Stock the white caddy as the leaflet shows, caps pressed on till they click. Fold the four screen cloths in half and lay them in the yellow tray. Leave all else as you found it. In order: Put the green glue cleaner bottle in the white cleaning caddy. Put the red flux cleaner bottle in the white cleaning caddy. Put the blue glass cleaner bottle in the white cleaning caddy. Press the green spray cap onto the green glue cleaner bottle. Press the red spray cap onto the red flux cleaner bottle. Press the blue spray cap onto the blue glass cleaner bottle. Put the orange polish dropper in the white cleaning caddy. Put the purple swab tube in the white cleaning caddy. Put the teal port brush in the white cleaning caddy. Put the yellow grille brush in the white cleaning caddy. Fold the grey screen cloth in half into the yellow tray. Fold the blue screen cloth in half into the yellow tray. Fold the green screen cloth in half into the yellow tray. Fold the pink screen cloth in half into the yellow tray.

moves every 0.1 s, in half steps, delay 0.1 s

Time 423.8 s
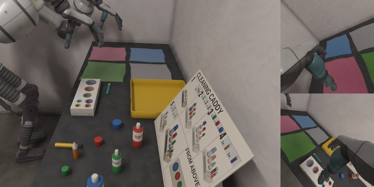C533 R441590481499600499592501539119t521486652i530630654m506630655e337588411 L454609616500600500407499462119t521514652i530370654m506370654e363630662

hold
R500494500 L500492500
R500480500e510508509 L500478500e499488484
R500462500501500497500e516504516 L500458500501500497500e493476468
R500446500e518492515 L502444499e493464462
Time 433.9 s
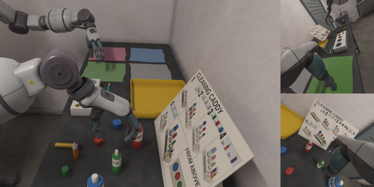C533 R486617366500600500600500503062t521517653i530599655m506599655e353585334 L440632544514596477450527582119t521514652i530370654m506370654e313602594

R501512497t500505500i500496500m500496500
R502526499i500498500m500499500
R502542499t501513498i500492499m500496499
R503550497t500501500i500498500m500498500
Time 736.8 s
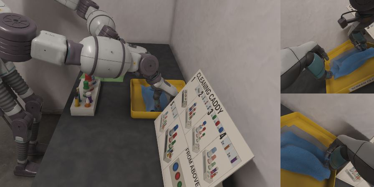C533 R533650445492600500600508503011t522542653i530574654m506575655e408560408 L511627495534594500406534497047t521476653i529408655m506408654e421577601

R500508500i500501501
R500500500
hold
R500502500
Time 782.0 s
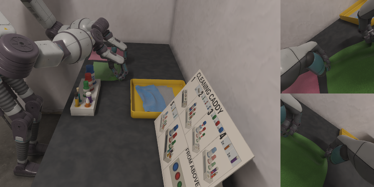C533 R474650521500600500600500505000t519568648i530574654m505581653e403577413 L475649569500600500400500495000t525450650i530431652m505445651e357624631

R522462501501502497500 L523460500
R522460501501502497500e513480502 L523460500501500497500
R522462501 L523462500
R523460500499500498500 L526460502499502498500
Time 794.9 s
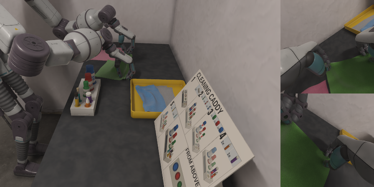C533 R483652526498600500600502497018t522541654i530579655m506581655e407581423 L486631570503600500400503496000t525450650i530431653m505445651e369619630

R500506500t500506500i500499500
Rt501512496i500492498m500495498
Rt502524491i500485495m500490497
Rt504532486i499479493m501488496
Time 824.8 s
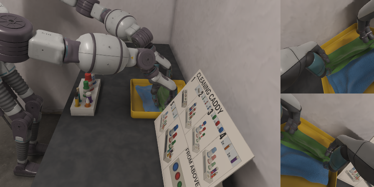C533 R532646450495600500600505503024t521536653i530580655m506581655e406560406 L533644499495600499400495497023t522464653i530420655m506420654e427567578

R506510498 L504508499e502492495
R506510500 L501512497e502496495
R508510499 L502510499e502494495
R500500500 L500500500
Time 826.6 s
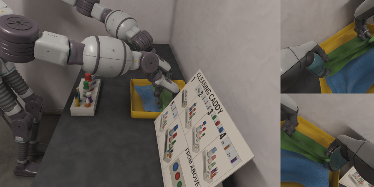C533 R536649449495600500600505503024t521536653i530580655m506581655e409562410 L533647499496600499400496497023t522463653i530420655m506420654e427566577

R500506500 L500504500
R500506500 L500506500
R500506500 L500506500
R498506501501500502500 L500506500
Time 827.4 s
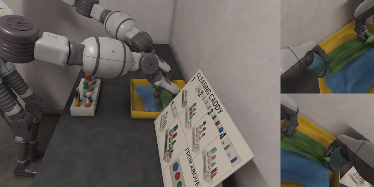C533 R536650450495600500600505503024t521536653i530580655m506580654e409562411 L533648498496600499400496497022t522463653i530421655m506420654e427566576

Li500499500
Ri500503501m500501501
R500504500499500498500t500503499i501500500m500500501
R500504500500500494500t501507498i500496499m500498499
R500504500501500491500t501510498i500493499m500497499 L501504502
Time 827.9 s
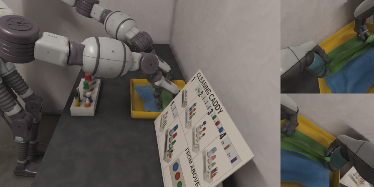C533 R536650450495600500600505503024t522536653i530582654m506580654e409562410 L533648498496600499400496497023t522463653i530420654m506420654e427566576

R500504500501500496500i500495499 Lt499501500
R499504498t500505499
R500504500t500501500
R500506500t499498501i500501501
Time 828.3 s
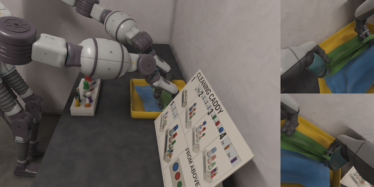C533 R536651450499600500600501503012t522545651i530576653m506578653e407563409 L533648498496600499400496497023t521464653i530420654m506420654e427566577

Rt499497501i500502501m500500501
Rt499497501
Rt500497501
Ri500502501
Rt500498501
hold
Lt500502499
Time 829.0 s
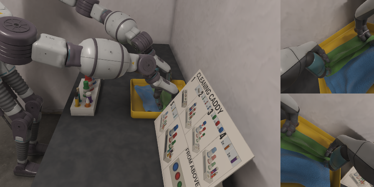C533 R536650450499600500600501503017t522540653i530578654m506578654e407563409 L533648498496600499400496497023t521464653i530420654m506420654e427566577

R502504499t500498500i500502500m500502501 L503504501t500506499i499495500m501496500
R504504501t500492500i500507500m500507501 L504504501502500499500t500511500i499490500m501491500
R506506500t500487500i500512500m500512500 L507504502t500515500i499485500m501486500
R508504499t500487500i500512500m500513500 L509504501t500517500i500482500m500483500
R508504499t500488500i500510500m500511500 L509504501t500513500i500483500m500484500
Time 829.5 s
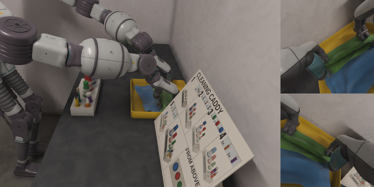C533 R536651450499600500600501503033t522532653i530586654m506585653e408563410 L534648499496600500400496497045t521476652i529410654m507410654e427566575

R506504500t500491500i500507500m500508501 L507506502500500500500t500503501i501487500m499489500
R506504500t499494500 L507506502t500497501
R506504500t499496500m500504501 L507504502500500500500i501496500
R508504499i500501501 L509504501i500499500m499501501
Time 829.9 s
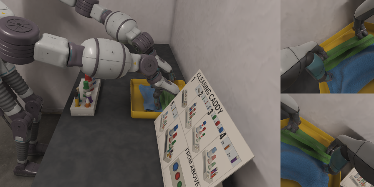C533 R538651450499600500600501503051t522522653i530594654m506593654e409563411 L535648499497600500400497498064t521482653i530397654m506397654e427566574

R508504499i500500501 L509506501500500500500i500501501m500502501
R506506500t500499501m500502502 L509506501i500503501m500503501
R506506500i500499500 L507506502i500503501m500503501
R506506500t500501501m500500501 L504506501500498500500i500503500m500503501
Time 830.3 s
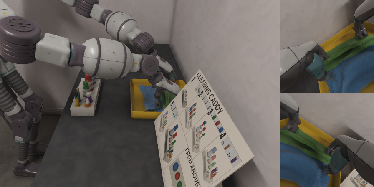C533 R539651450499600500600501503052t521521653i530594655m506594655e410563412 L537648499497600500400497498059t521480653i530400655m506401654e427566573

Ri500499500 L504506501
Rt500502500 Li500502500m500502500
Rt500503500i500499500 Li500502500m500502500
Rm499501501
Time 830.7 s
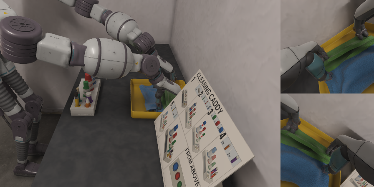C533 R539651450499600500600501503049t521523654i530592655m505592655e410564413 L537648499498600500400498497056t521480653i530403655m506404655e427566572

Rt500503500 Li501502500
hold
Rt500503499m500501500 Lm499501500
R499496498 L500494500
R499480498m500501500 L500476500
R502474499 L501470502i500501500
R501482502t500499500m500499500 Li499500500m501500500
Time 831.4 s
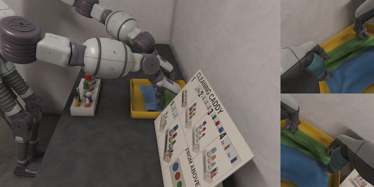C533 R539648449499600500600501503046t522526653i530592655m505593655e410562411 L537645499498600500400498497055t521480653i531405655m505405655e428564575

Rt500498500
hold
hold
hold
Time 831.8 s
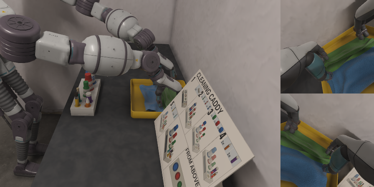C533 R539647450499600500600501503047t521525653i530592655m505592655e410562411 L537644499498600499400498497055t521480653i530405655m506405655e428564575

hold
hold
R500502500
hold
hold
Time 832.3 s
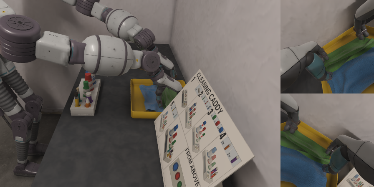C533 R539647450499600500600501503047t521524653i530592655m505592655e410562411 L537644499498600500400498497055t521480653i530405655m506405655e428564575

hold
R502502499t500502501i500497500m500497500 L502498499t500498500i500502500m500502500
Rt500505501i500493500m500494500 L506496500t500494500i500506500m500506500
R504500501501500502500t500508500i500491500m500491500 L506498500t500491500i500509500m500509500
R506500500t500510500i500490500m500490500 L506502500t500489500i500510500m500510500
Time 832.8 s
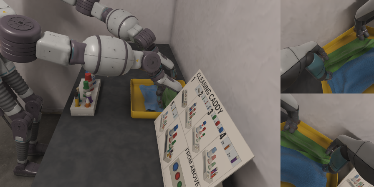C533 R540647449499600500600501503042t521526654i530589655m505589655e410562412 L538644499497600499400497497050t521478653i530407655m506407655e428564574

Rt500510500m500494500 L506502500t500489500i500511500m500511500
R504502499t500504500i500494500m500494500 L507500502t500490500i500505500m500505500
R504504499499500503500t500504500 L507500502499500498500t500496500i500505500m500505500
R506506500t500506498i500495499m500497499 L506502500t500501500i500502500m500501500
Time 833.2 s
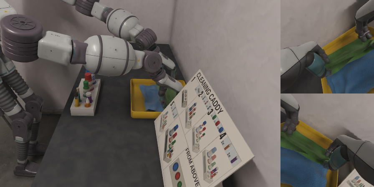C533 R541647450498600500600502503022t522537654i530579655m505579655e411562413 L539644499497600500400497497025t521465654i530419655m506419655e428563572

R505508502t500502500i500499500m500499500 L506504500t500495498i500506499m500504499
R504512501 L506506500t500498500i500501500m500501500
R504512501501500502500 L506510500t500496499i500503499m500501499
R506512500i500501500 L506512498t501492498i500505498m500503499
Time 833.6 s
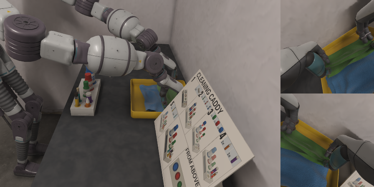C533 R542649450497600500600503503016t521539653i530576655m505577655e412563415 L541644499498600499400498497017t522461653i530424654m506423654e427563571

R506508500 L506514500t500501500i500499500m499500500
R504508499 L507514502501500497500m500499501
R504508501 L504516501
R504508501499500503500t500501499 L506512498
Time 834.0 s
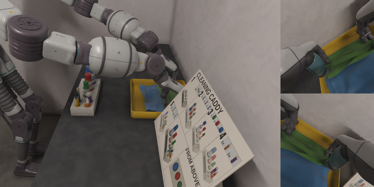C533 R543650450496600500600504503017t521539654i530576655m506576655e414563418 L542647499499600500400499497017t522461653i530423654m506423654e426564566

L504508501
Ri500502500
R502506499m501501499 L503504501
hold
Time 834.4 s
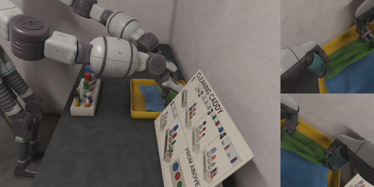C533 R543650450495600500600505503016t521539653i530575654m506576654e414563419 L542648499499600500400499497018t521462653i530423654m506422655e426564565

Rt500501500 Li500499501
Lt500500501
Rt500505499i500499500m499499500
Rt501509498i500496499m499498500 L500504500i501498500
